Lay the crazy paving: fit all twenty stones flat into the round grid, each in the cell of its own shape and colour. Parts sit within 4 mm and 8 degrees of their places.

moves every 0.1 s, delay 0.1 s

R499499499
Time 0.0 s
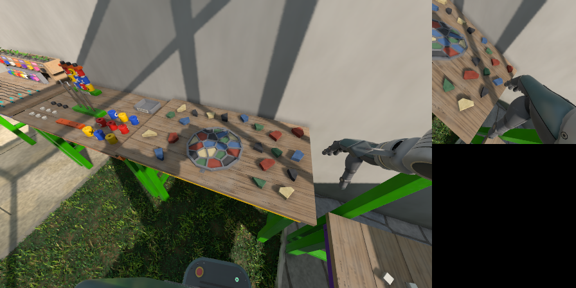C548 R591591313500600500515500599096t515488623i521606624m504606625r487607622l472604602e613508217

B503504500
B511514500
R497500501 B521527500
B528535501
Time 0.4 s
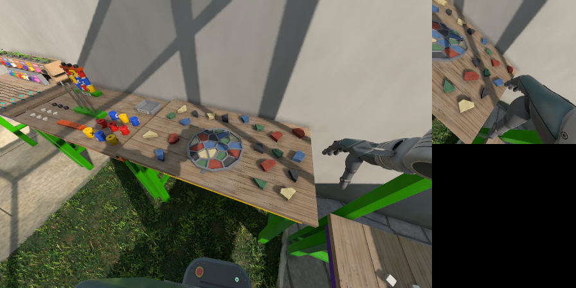C548 R590591313500600501515499599096t515488623i521606624m504606625r487607622l472604602e611508219

B528535501
B521527501
B510513500
hold
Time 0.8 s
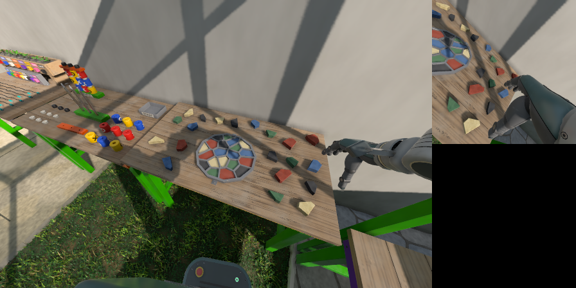C548 R591591312500600500515500599096t515488623i521606624m504606625r487607622l472604602e614508215

hold
hold
hold
hold
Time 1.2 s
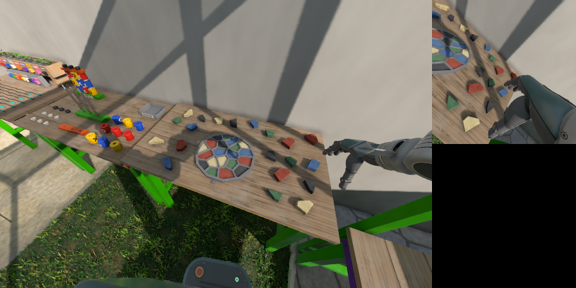C548 R590591313500600500515500599096t515488623i521606624m504606625r487607622l472604602e612508218

hold
hold
hold
hold
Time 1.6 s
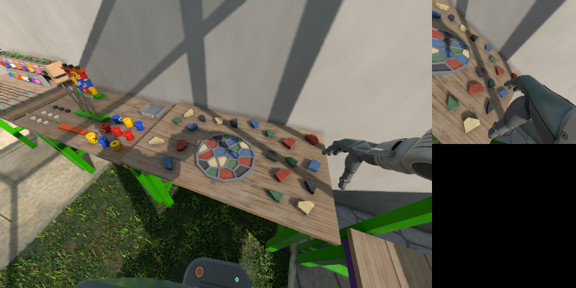C548 R590591313500600500515500599096t515488623i521606624m504606625r487607622l472604602e613508218

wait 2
Ri501500500r500494501l500499500
Ri502500500m501500500r500467498l502482507
Rm502500500r502439474l505451500
Ri502500500m502500500r502446453l507438474
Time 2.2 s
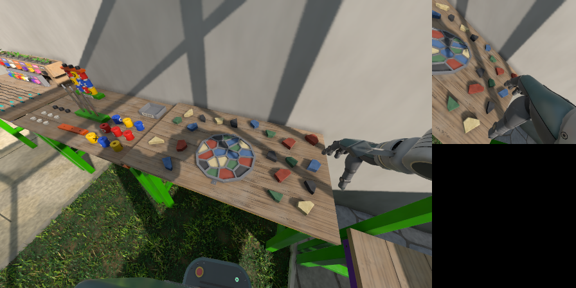C548 R590591313500600500515500599096t515488623i523605624m505606625r486568617l473581609e613508218

Rr504471453l505458454
Rr502494474l503487462
Rr500499492l501500483
Rr500500495l501500494
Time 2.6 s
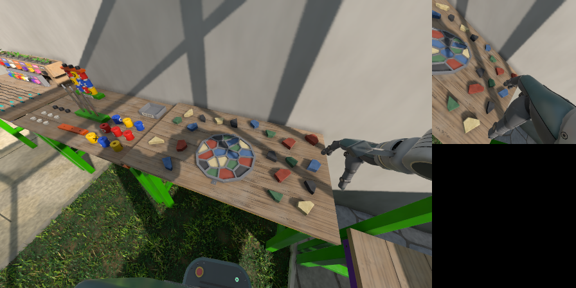C548 R590591313500600500515500599096t515488623i524605624m506606625r490540571l479539563e613508218

Rr500501496l500500496
R503499501501501500500r500500498l500500498
R511498503502504500500r500500499l500500499e506511494
R520497505503506500500r500500499e510520490
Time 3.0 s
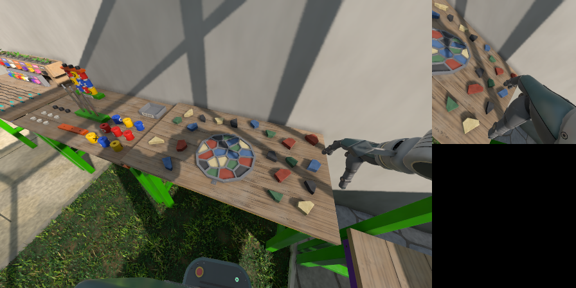C548 R593591314500600502517498599096t515488623i524605624m506606625r490540567l479539560e614510217

R528498506504508500500e513527488
R535499508505511500500e515534488
R539502510505512501500e516541491
R540506512504513502500e517548494
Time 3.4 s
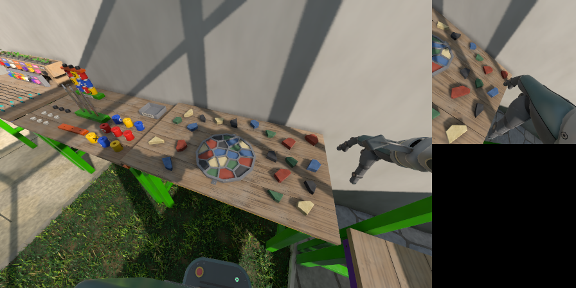C548 R607591318499600508531493595096t515488623i524605624m506606625r490540566l479539560e620523212

R539511514503513502500e516552501
R535516516501513502500e514553510
R528520520500512502500e512554518
R520522524499511502500e509552527
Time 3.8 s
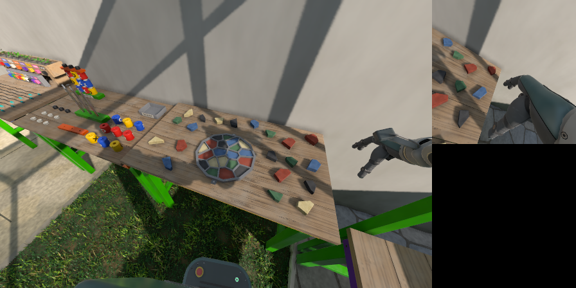C548 R622597325497599511548492587096t515488623i524605624m506606625r490540566l479539560e625546216

R512523529498509502500e506549533
R505521531497507501500e501542540
R498516533496505499500e498532543
R493511533496504498500e496522542
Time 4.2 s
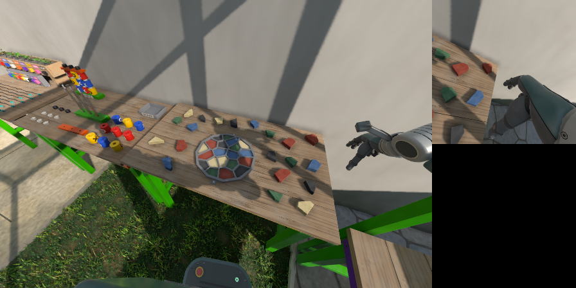C548 R625606337495600506557498582096t515488623i524605624m506606625r490540566l479539560e626564231

R489506531496502498500e494517541
R488502527497502497500e493513536
R489500522497501497500e493508530
R492499516498501498500e494505523
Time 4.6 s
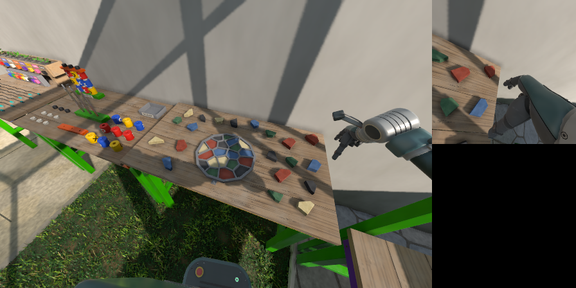C548 R621608349499600501560500580096t515488623i524605624m506606625r490540566l479539560e623569246

R494498509499500498500e496503514
R496499503e498501507
hold
hold
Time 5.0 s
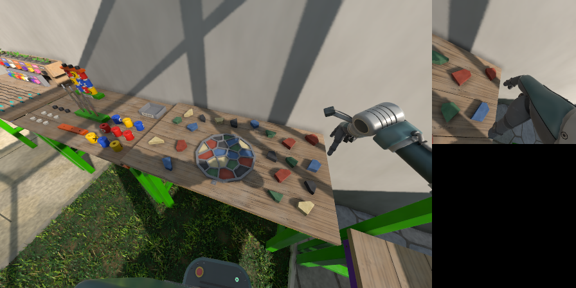C548 R620608351500600500560500580096t515488623i524605624m506606625r490540566l479539560e622570250

hold
hold
hold
R498498498
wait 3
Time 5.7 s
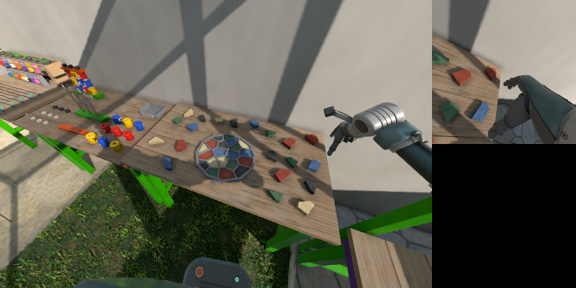C548 R620608351500600500560500580096t515488623i524605624m506606625r490540566l479539560e622570250

R499500499
R499506499e500507501
R499514499e500516501
R499521499e500523501
R499524499e500525500
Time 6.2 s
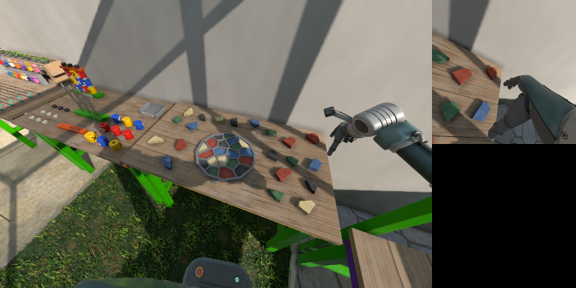C548 R620607351500600500560500580096t515488623i524605624m506606625r490540566l479539560e623571250

R498524499e500524500
R498518499e500521501
R499509499e500512500
hold
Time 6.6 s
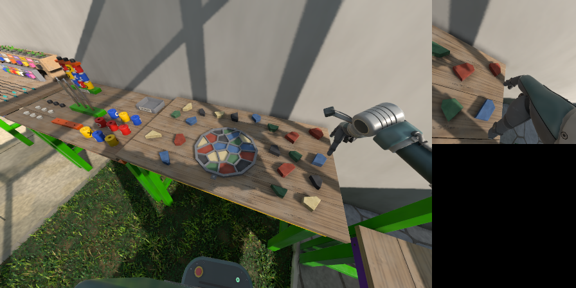C548 R620607351500600500560500580096t515488623i524605624m506606625r490540566l479539560e623569250

hold
hold
hold
R499503500t500503501i500494501m500497500
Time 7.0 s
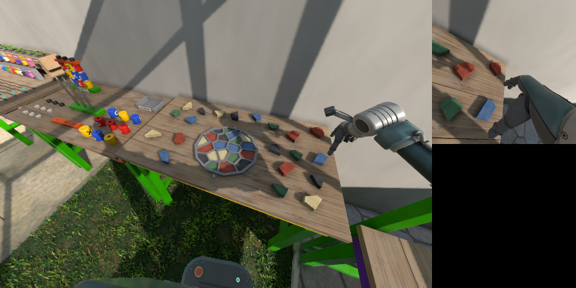C548 R620607351500600500560500580096t515488623i524605624m506606625r490540566l479539560e623569250

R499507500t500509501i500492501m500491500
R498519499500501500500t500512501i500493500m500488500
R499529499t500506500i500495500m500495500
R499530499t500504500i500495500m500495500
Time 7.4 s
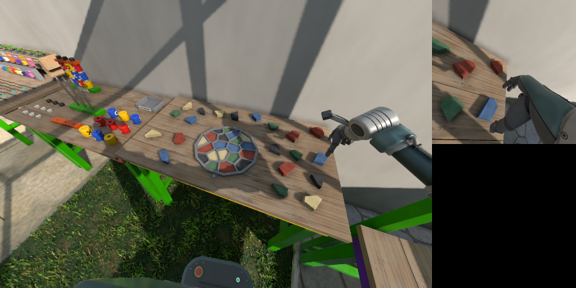C548 R620615351500600500560500580082t515499624i524596625m506596625r490540566l479539560e622571250

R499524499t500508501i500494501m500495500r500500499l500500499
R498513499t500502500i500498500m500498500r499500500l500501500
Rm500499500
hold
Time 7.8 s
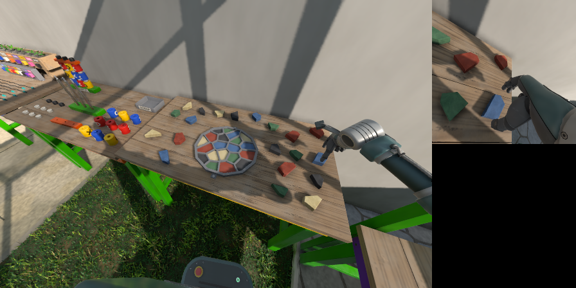C548 R620622351500600500560500580075t515502625i524592625m506593625r490540566l478539559e622573249

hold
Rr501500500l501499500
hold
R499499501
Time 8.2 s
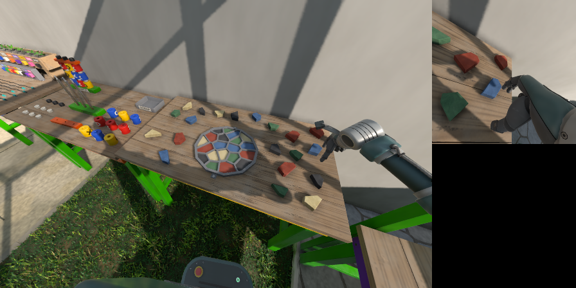C548 R620621351500600500560500580077t515501624i524592625m506593625r490540566l479539560e622573249

R499499503
R500498509
R501497518
R502497525
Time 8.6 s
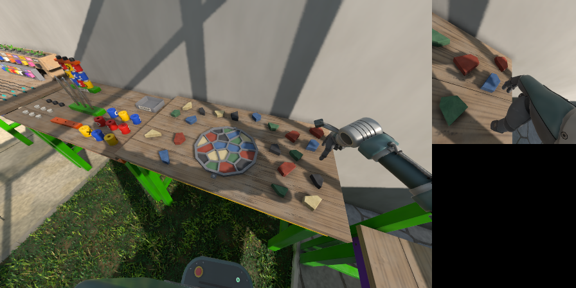C548 R620621356500600500560500580077t515501624i524592625m506593625r490540566l479539560e620575253

R501497527
R501497522
R500498513
R500499505
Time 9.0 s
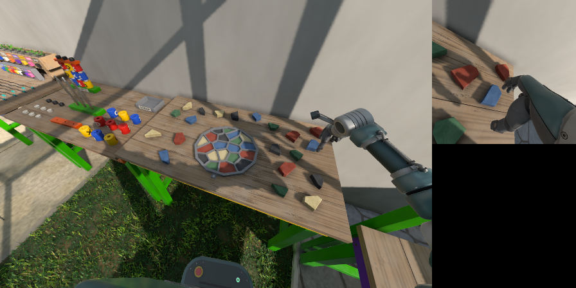C548 R621620364500600500560500580077t515501624i524592625m506593625r490540566l479539560e617576261

hold
hold
hold
R498502505500498500500
R498507511
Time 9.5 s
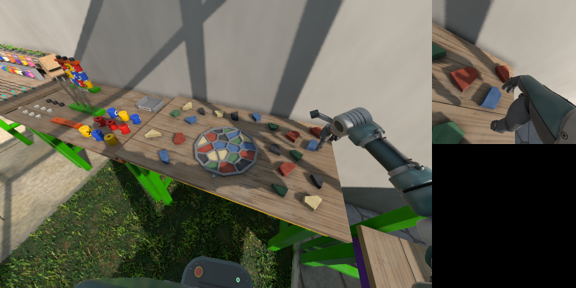C548 R621621366500600500559500580077t515501624i524592625m506593625r490540566l479539560e616577263

R497517512500498500500
R497524508500498500500t500501500
R498521504t500506501i500497501m500497500r500500499
R499514502t500503500i500497500m500498500r499500500
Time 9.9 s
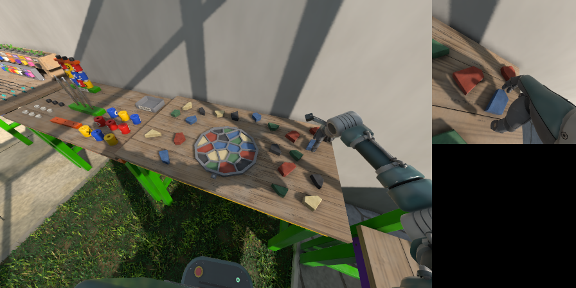C548 R620629370500600499557501582075t515502625i524593625m506592625r490540566l479539560e613580266

R499508501t500505500m500498500
R499505500t500506500i499496500m500497500r500501498l500501498
R499502499t500509500i499495500m500495500r500500497l500500498
R499501499t500510500i500494500m500494500r500500497l500500497
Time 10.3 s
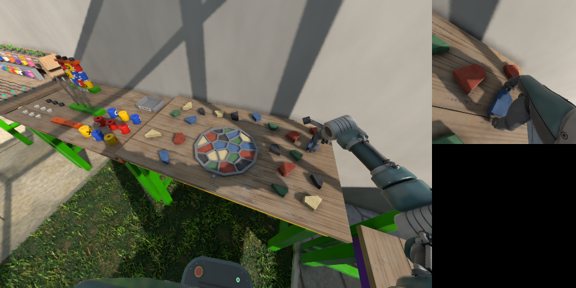C548 R621632370500600500557500582063t515510625i523588626m506588625r490540564l479539558e613581266

Rt500510499i500493500m500493499r500500497l500500498e501496500
Rt500511499i500492500m500493499l500501498
Rt501513499i499491500m500492499r500501498
Rt501515498i499491499m500492499l500501499
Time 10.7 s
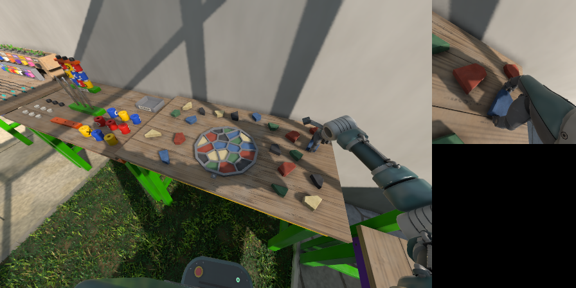C548 R621632370500600500558500582059t515511625i524586625m506585625r490541561l478540556e613580267

Rt501516498i499490499m500491499r500501499
R499495499t501518498r500501499l501500499
R498489499t501519498i499490500m500491499r500501499
R498481499501499500500t502521498i499489500m500491499r500500498l500500499
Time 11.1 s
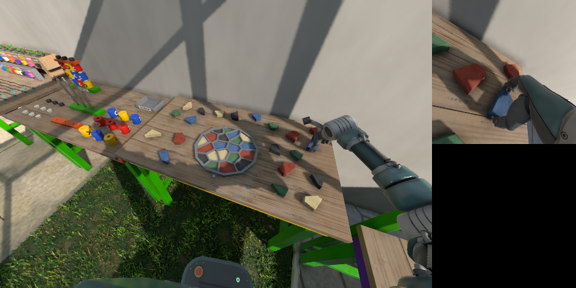C548 R620630370500600500557501582059t515511624i524585625m506585625r490542560l479540555e613579266

R497476499501498500500t502522497m500490499r500500498l500500499
R491474499500493500500t502523496i499488499l500501498
R481476500500487500500t501524496i499487499m501489498r500501499
R467483499500477500500i499486499m501488498r500501498
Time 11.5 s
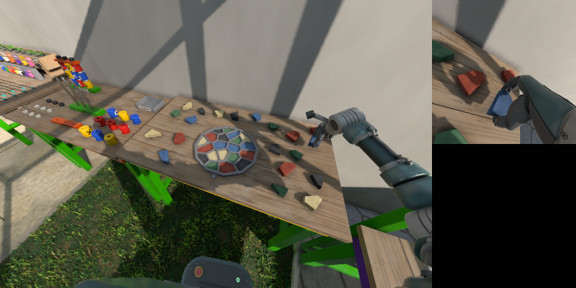C548 R617621370500600500549500587058t516512624i524585625m506585625r490542558l478541553e615576266

R456489499500468500500t501524496l500500499
R449494499500462500500t502523496
R446497500500459500500t502522497i498487499m500489498
R444499500500458500500t502521497i498488499r499501499l500501499
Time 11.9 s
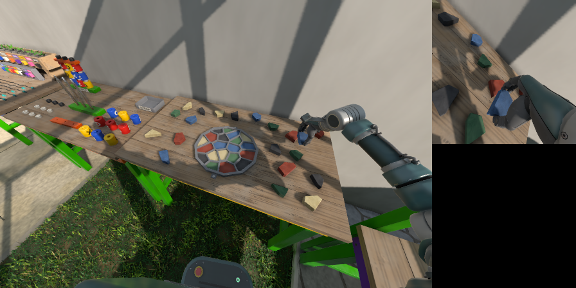C548 R597618370500600500500500600058t516512625i524585625m506585625r490542557l478541552e615577265

R443500500500457501500t501520497m500490498
R443499499500457501500
R444499499500458501500t501520497i498489499
R444498500500458500500e478503529
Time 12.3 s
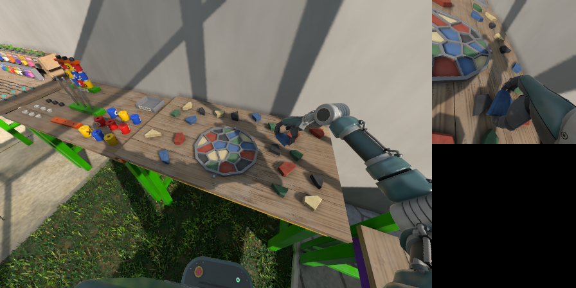C548 R574618370500600500442500581058t516511624i524585625m506584625r489543556l478542551e609579273

R444499500500458500500m500491498e473502534
R444501499500458500500e468503535
R446505499500460501500e464503536
R453507499500465501500
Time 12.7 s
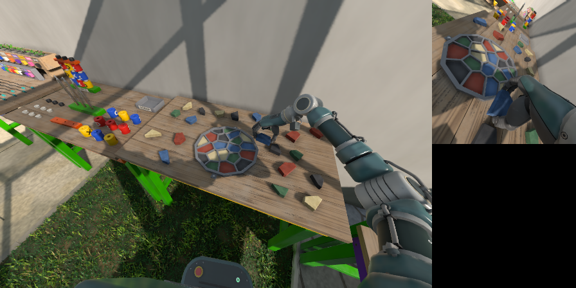C548 R549620370500600500404500528058t516511624i523585625m506584625r489543556l478542551e597580287

R462508499501471500500
R476508499501481500500
R487506499500491500500
R496503499500497500500
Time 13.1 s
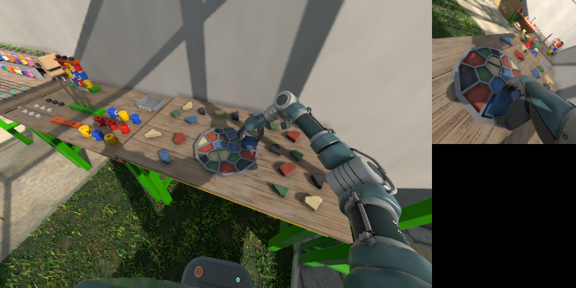C548 R540623370499600500400500505058t516511624i523585625m506584625r489543556l478542551e587581294

hold
hold
hold
R500500498501500498500
R501501497502500496500
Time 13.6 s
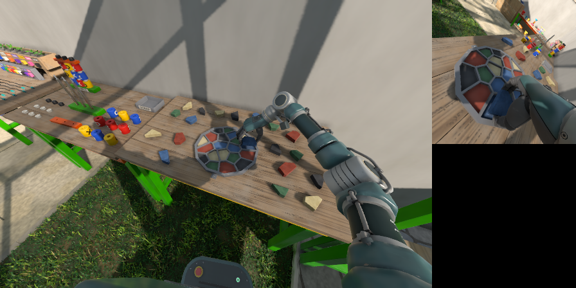C548 R540623370500600500400500505058t516511624i523585625m506584625r489543556l478542551e587581294

R501503497502500496500
R501505497502500497500
R501507498501499498500
R500507498
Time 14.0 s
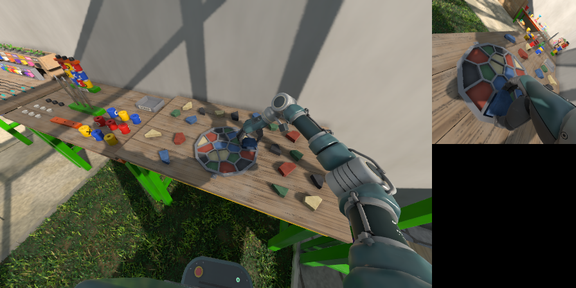C548 R541625369505600503400504504058t516511624i523585625m506584625r489543556l478542551e588582293

R499507499
R499507499t500516498i499492500m501493499
R499505499t500505500i500497500m500498500
R499503499t500501500i500499500m500499500
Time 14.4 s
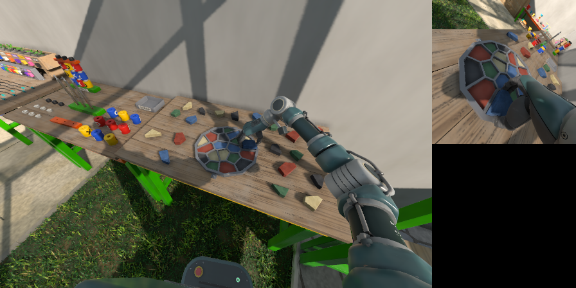C548 R541628369505600503400505504059t516511624i524585625m506585625r489543556l478542551e588583293

Rt500501500i500499500m500499500
Rr501497510l501497509
Rt500508500i500497500m501497500r501497509l501497508
Rt500514499i499494500m501494499r500499504l501499504
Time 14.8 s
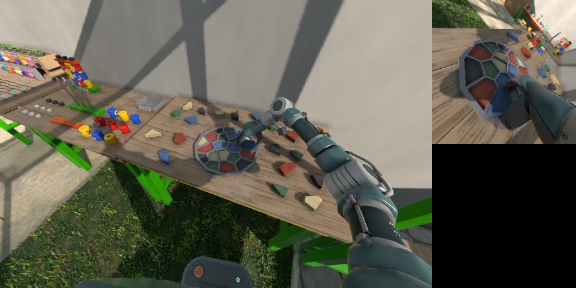C548 R541629369504600503400504504061t515509624i524585625m506585625r490541561l478540556e588583294

Rt500513499m500495499r500500498l500500498
Rt500503500i500498500m500498500r500500498l500500498
R500500498t500498500i500501500m500501500
R500497498t500497500i500502500m500502500
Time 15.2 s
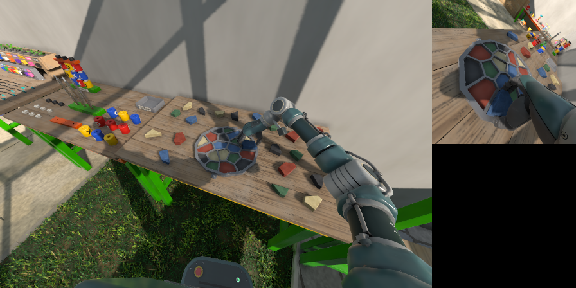C548 R541629369504600503400504504060t515510625i524585625m506585625r490540562l478539556e588583293

R500492499500500500500t501497500i500502500m500503500
R500485499499500501500t501497500i500502500m500503500
R501480498499500502500t500497500i500502500
R507481493499499502500m500501500
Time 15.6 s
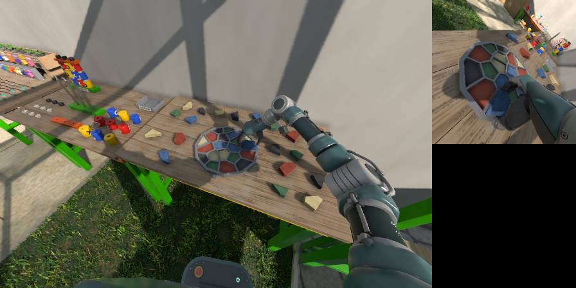C548 R542625369504600502400503504067t516506625i524588625m506589625r490540562l478539556e588581294

R516484487498498502500t499503500i500496500m501497500r500500504l501500503
R528491479498497502500t500508500i500494500m501491500e521496485
R539496471499497502500t500509500i500494500m500490500l500500503e529499476
R546499465500496501500t500504500i500494500m500495500e533500468
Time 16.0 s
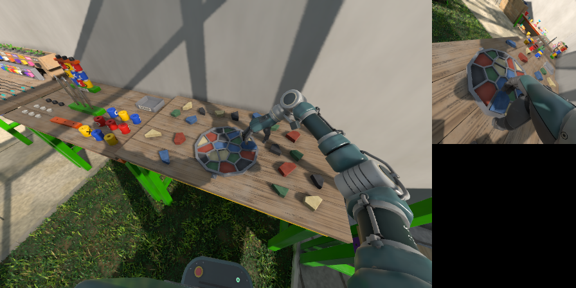C548 R551620363500600500400500500058t515510625i524584625m506583625r490540565l479539559e598580287

R548499463500495500500t500503500i500495500m500497500e531499466
R549499462499495500500t500506499m500496499l500500499e529497466
R549500462499495500500t500501500m500499500l501500500e526496466
R549500462499495500500t500505500i499497500m500497500e524494466
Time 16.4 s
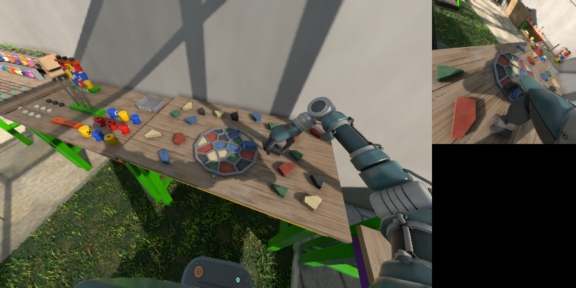C548 R571619348500600500400500494047t515516624i524579625m506577625r490540566l478539559e610579272

R549499463499495500500t500499500i499500500m500501500
R549500463500495500500t500499500i500501500m500501500
R548503464500495500500
R541509468499496499500
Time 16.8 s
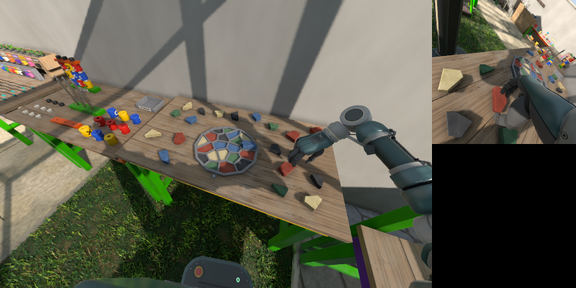C548 R592620333500600501401500487047t515516624i523578625m506578625r490540566l479539560e618576258

R533513475499497499500t500499500
R520513484
R510511491500499500500
R503506496
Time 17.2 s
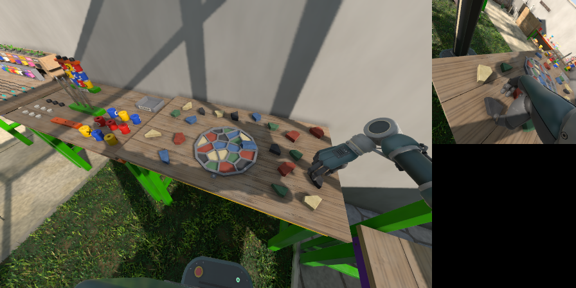C548 R604625324500600500401500483048t515515624i524579625m506578625r490540566l479539560e620576252

hold
hold
hold
R498503501500499499500
R498507501500498499500t500502500i500498500m500498500
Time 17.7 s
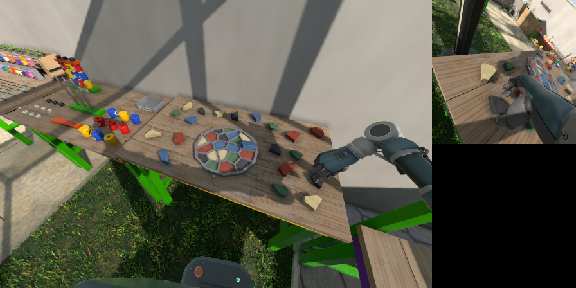C548 R605626323500600500402500483048t515515624i524579625m506578625r490540566l479539560e620576252

R498509501500498500500t500506500l500500499
R499509500t500502500l499500500
R499507500t500504500i500498500m500498500
R499505499t501512498i499493499m500494499r500500497l500500498
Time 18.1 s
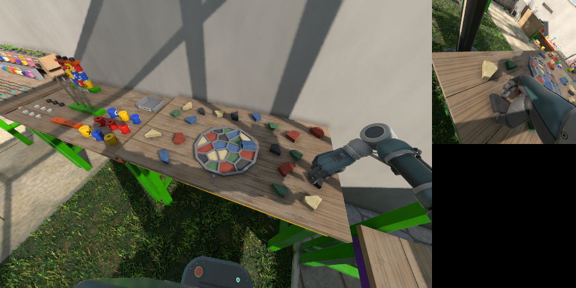C548 R605630324500600500402500480043t515519624i524577625m506576625r490540566l479539559e620577253

R499503499t500504500i500496500m500496500r499500500l501500500
Rt500497500i500496500m500496500r500500501
Ri500502501m500496501
Ri500502500m500496500
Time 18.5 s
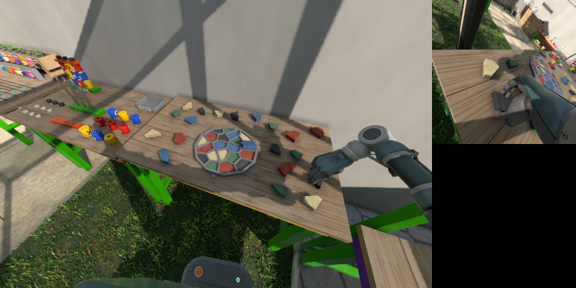C548 R605631324500600500402500480036t515521624i524572625m506571625r490540566l479539559e620578253

Rt500507499i500497499m500498499
Rt501520496i499490498m500494497r500500497l500500498
Rt502530492i499485497m500489496
R499494499t503528491i499486497m499486495r500500497l501500497
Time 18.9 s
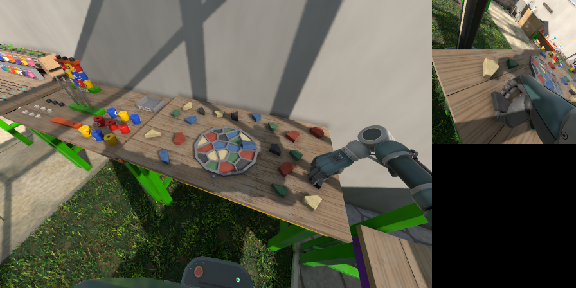C548 R605631324500600500402500480031t515524624i523571625m506569625r490540564l479539558e620578253

R499488499t503528490i499484496m499485494r500500497
R498481500t503528490i498484496m499484494l501500497
R496476501500501500500r500500497e502490502
R490473506500504500500r500500497l500500498
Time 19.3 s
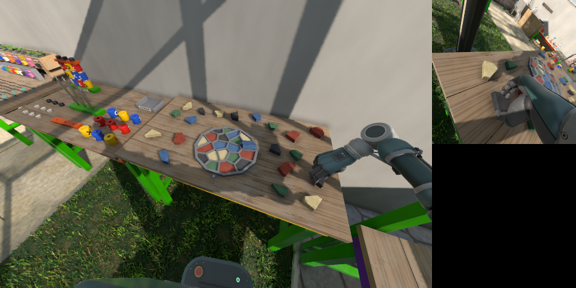C548 R605626324500600500402500481030t515525624i524571625m506569625r491540561l480539555e620575253

R481475512500507500500l500500498
R468483521500512500500t503528491m500486495r499501497l500501498
R457489530500517500500
R450495535500521500500t503527491i499486496l500501499
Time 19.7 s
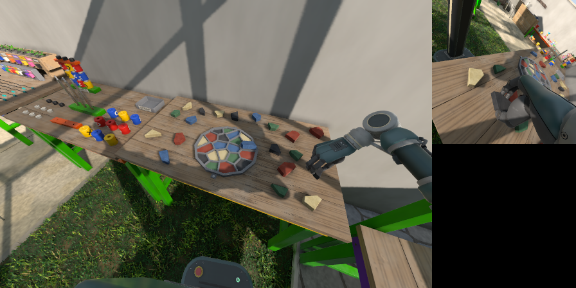C548 R595618331500600500400500494030t515524624i523570625m506568625r490540558l479540553e619575257

R446498537501523500500t503526492i499486497m499487495r500501499l500501499
R445499538501523500500t503525492i499487497
R445499538501523500500r500502499l500501499e485507526
R445500538501523500500t502524493m500488496e484503528
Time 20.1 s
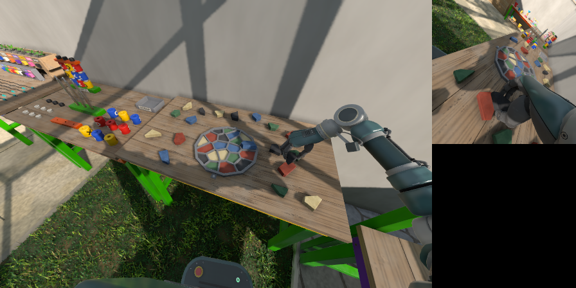C548 R574617347500600499403500526030t515524624i524570625m506568625r490541557l478541551e613579267

R445500538501523499500e480505530
R445499538501523499500t502523493e476505532
R445499539501524500500i498488497e473504533
R445500539501524500500e469502535
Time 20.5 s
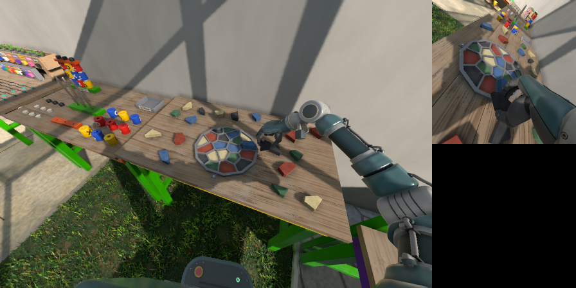C548 R551617362501600499417501556030t515524624i524570625m507568625r490543556l478542551e604580280

R445500538501523500500
R445500538501523499500
R446500539501523499500
R446502538501523499500
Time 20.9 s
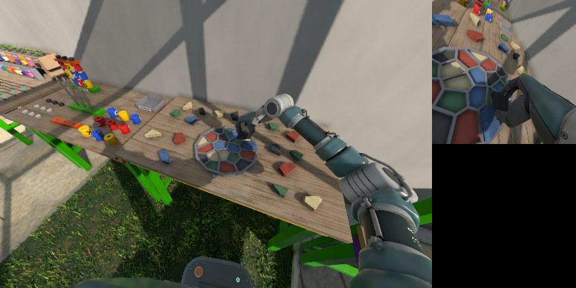C548 R529617379500600499440501580030t515524624i523570625m507568625r490543556l478542551e587580295

R447505537501523499500
R454508532502520499500
R463510525501516499500
R478509516501510500500
